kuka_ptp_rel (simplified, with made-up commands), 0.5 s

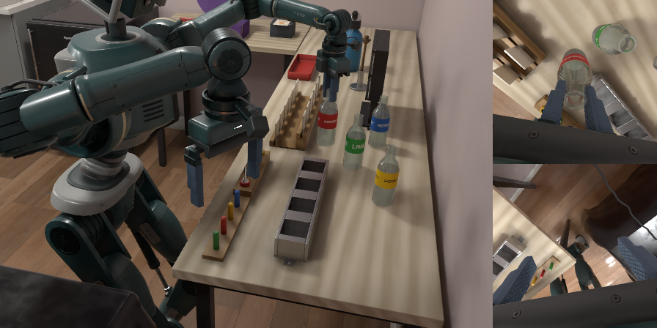R joints 148 64 -126 95 -66 106 -123, 403 -388 345, 0 0 -100, -50 -86 0, 110. L joints 122 56 -120 90 -73 88 -115, 486 352 217, 0 0 -100, 59 -80 0, 25. Torso joints 387. Base. Camera 604 -1051 773, -22 84 -49, 97 26 2

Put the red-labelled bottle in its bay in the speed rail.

L: PTP_REL {A1 -0.24, A2 -10.88, A3 3.28, A4 7.69, A5 4.09, A6 -3.27, A7 17.27}
L: GRIP(0.3)
